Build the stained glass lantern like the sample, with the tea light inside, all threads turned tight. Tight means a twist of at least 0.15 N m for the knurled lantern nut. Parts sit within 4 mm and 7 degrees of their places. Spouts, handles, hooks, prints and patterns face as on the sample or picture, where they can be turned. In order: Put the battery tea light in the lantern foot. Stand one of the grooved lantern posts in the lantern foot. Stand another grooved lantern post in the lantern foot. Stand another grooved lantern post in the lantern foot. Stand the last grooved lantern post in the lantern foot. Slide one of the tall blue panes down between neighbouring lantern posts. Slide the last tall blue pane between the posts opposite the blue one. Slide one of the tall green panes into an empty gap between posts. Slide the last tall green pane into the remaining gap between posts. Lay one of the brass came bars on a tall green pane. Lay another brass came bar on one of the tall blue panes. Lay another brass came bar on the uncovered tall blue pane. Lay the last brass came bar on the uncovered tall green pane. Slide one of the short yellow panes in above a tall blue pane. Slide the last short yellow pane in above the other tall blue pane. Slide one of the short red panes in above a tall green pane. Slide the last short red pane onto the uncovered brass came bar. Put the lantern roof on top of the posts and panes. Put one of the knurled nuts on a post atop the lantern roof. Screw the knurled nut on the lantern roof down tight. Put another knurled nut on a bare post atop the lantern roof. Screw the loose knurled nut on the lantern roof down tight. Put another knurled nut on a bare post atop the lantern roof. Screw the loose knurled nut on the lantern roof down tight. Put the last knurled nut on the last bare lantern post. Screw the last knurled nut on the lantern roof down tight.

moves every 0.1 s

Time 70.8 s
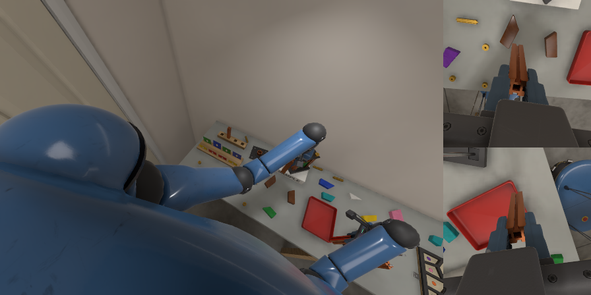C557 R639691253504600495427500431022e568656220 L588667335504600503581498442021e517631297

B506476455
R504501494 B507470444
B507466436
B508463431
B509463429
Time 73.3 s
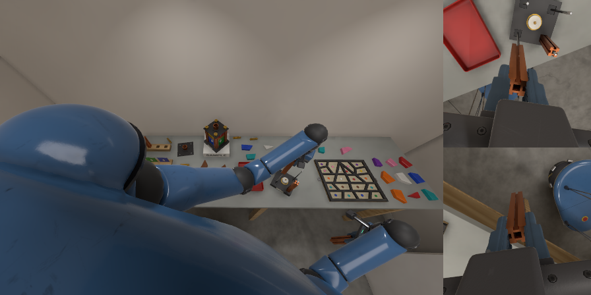C557 R638692253504600496427500431022e568656221 L588667335503600503582499442021e518631298

L502502498500501500500
L503504498500502500500
L502504498
L500504499
L500506500
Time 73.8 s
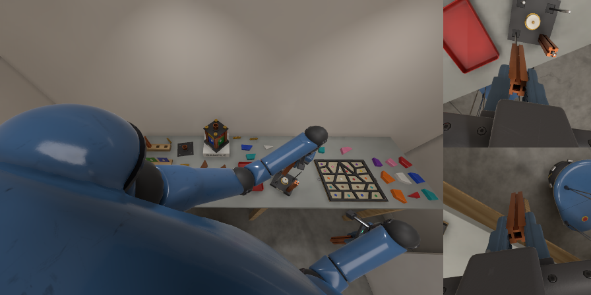C557 R638692253504600496427500431022e568656221 L589669334503600503581499441021e518631297

L500506500
L500504500
hold
hold
hold
L500508499
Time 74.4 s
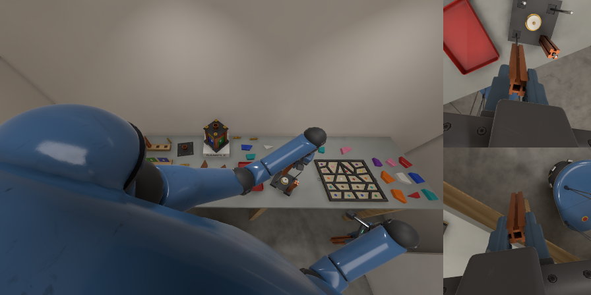C557 R638692253504600496427500431022e568656221 L589671334503600503581500441021e518631297

L499519499
L499530499
L500537500
L499541500
L499540500
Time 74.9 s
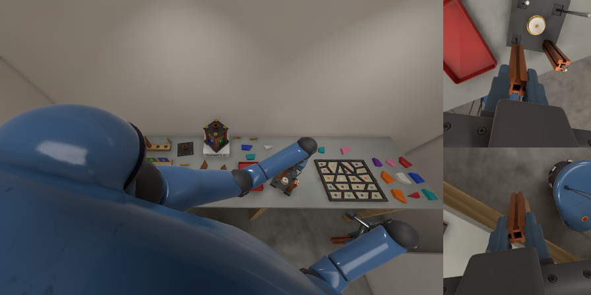C557 R638692253504600496427500431022e568656221 L589688334503600503581499441021e515634296

L499539500
L499536500
L499526500
L499516500
L500510500
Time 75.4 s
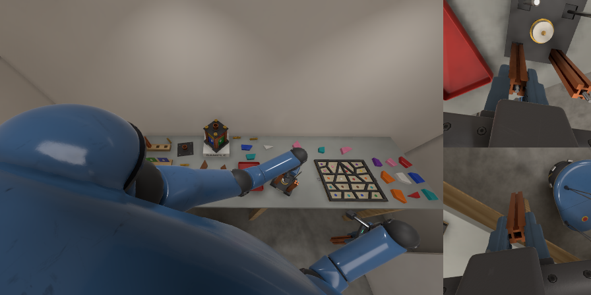C557 R638692254504600496427500431022e567656221 L588705334503600503581499441021e516633297

L500507500
L499503500
hold
hold
L499501500500500500510
hold
